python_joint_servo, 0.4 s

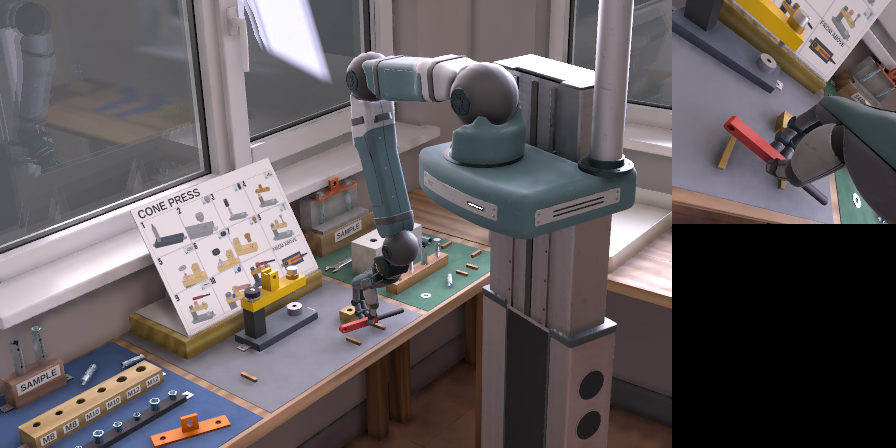R joints 86 89 112 -57 1, 100 -364 39, 1 1 -100, 5 -100 0, 7, tips 15 34 124, 24 57 125, 6 57 125. Torso joints 882. Base. Camera 1033 1265 1070, -43 -81 -39, -87 49 -5
arm.servo_j([1.505, 1.548, 1.946, -0.994, 0.015])
arm.gripper.move(0.007)
arm.move_thumb(0.015, 0.034, 0.124)
arm.move_index(0.024, 0.057, 0.125)
arm.move_middle(0.006, 0.057, 0.125)
torso.move(0.882)
base.move(0.000, 0.000, 0.000)

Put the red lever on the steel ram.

arm.servo_j([1.424, 1.330, 2.011, -0.847, 0.003])
arm.gripper.move(0.000)
arm.move_thumb(0.016, 0.047, 0.120)
arm.move_index(0.023, 0.051, 0.124)
arm.move_middle(0.006, 0.051, 0.123)
